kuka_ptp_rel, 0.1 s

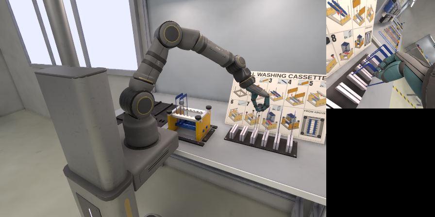R joints 17 29 -23 95 -31 39 76, 421 -358 152, 0 0 -100, 0 -100 0, 0, tips 14 35 103, 18 44 103, 3 44 102. Torso joints 569. Base. Camera -394 -447 502, 74 54 -40, 56 -82 -8

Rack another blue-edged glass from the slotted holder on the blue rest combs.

PTP_REL {A1 0.12, A2 -1.01, A3 0.16, A4 -0.50, A5 0.33, A6 1.26, A7 -0.99}
